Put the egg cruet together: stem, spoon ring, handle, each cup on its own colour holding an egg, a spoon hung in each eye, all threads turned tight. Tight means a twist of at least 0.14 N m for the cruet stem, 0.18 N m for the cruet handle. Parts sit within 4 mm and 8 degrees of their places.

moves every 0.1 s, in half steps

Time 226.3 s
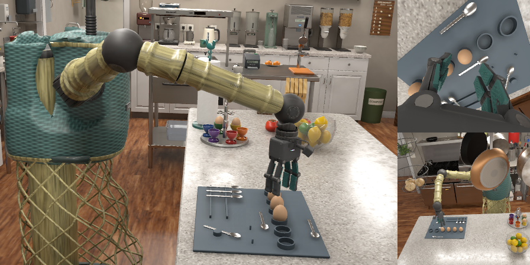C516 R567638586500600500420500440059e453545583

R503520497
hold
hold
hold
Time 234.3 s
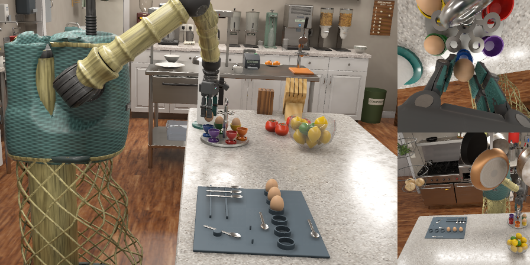C516 R519637798500600500454500411041e497512701

hold
hold
R500518500
R500538500e514520510
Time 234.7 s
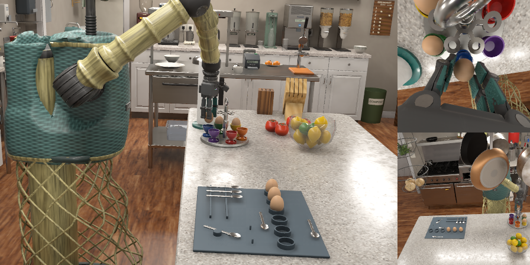C516 R518639798500600500454500411041e497513701

R500546500
R500542500
R498528501
R498514501
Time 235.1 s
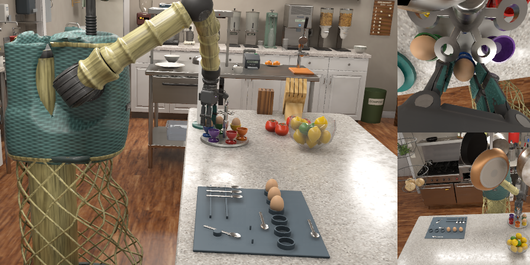C516 R518647798500600500454500411041e500517704

R499504498
hold
hold
hold
R500502500500500500510
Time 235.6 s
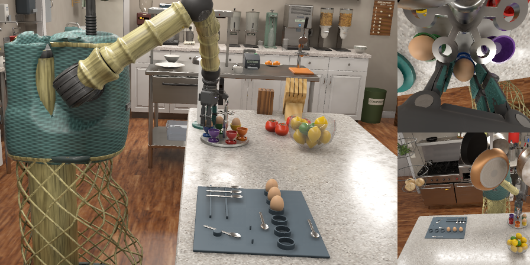C516 R519647798500600500454500411041e500517704

hold
hold
hold
hold
hold
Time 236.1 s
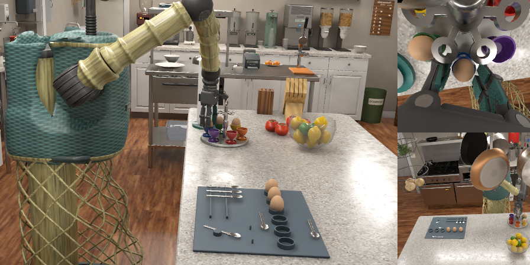C516 R519648798500600500454500411051e500517704

R500480500
R497458497e492484477
R487432481500496500500e483470455
R476422460500492500500e472456438
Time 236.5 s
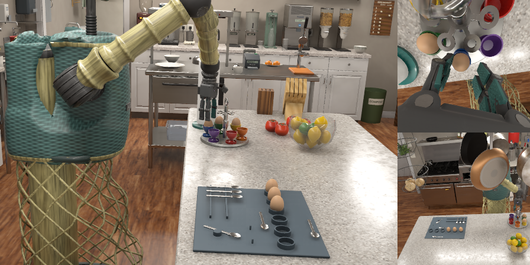C516 R517637795500600500456500410051e498513699

R462438433500490500500e470456424
R449466414501486502500e471464415
R448488404499484503500e474474412
R450498399498484501500e475482409
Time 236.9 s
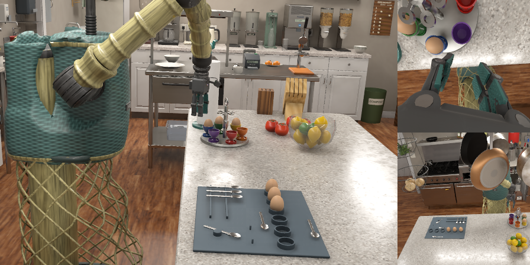C516 R507630777500600501466501406051e491505682

R460504395498482501500e478490404
R475504390499480503500e477498396
R495502387499478503500e477508390
R510504387498478501500e478518385
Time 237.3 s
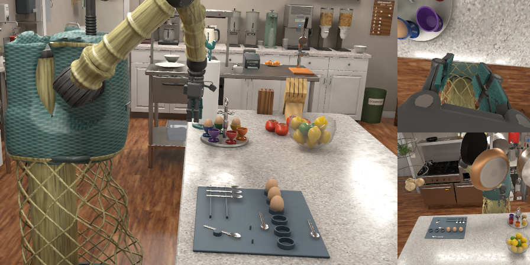C516 R503631753500600501481501402051e486504659

R526504392498478501500e480526386
R538504396500478500500e478532391
R545506398498478501500e475534396
R547506395498478501500e471538402
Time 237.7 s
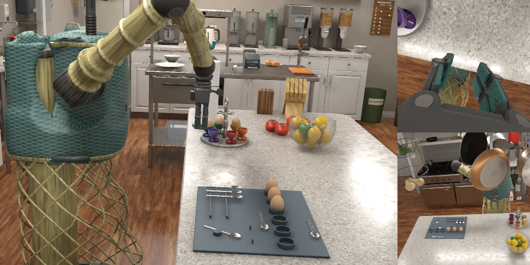C516 R511632730500600501497501400051e481511635

R549504396498478501500e468538405
R549502396499478498503e463538411
R548504395497478499500e463538416
R547506395497478499500e461540423
